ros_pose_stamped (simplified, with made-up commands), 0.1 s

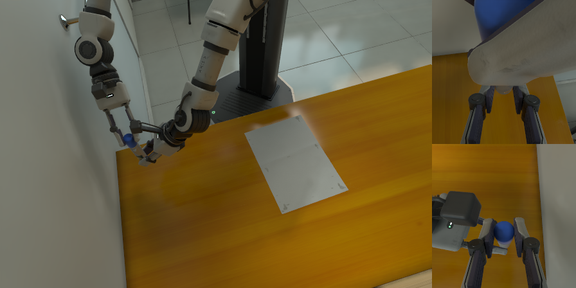R 785 35 223, 49 56 -67, 76 -65 0, 25. L 779 44 122, 42 -60 -68, -82 -57 0, 24. Camera 963 451 771, -41 -32 -85, -49 86 -9
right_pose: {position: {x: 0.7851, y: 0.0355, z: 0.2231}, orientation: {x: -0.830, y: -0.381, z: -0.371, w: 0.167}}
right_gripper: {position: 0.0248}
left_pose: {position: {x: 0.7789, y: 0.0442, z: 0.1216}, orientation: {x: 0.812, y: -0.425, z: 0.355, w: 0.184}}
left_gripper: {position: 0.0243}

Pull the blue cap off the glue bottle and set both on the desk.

right_pose: {position: {x: 0.7841, y: 0.0353, z: 0.2301}, orientation: {x: -0.831, y: -0.382, z: -0.370, w: 0.167}}
right_gripper: {position: 0.0003}
left_pose: {position: {x: 0.7793, y: 0.0437, z: 0.1205}, orientation: {x: 0.812, y: -0.426, z: 0.353, w: 0.184}}
left_gripper: {position: 0.0150}
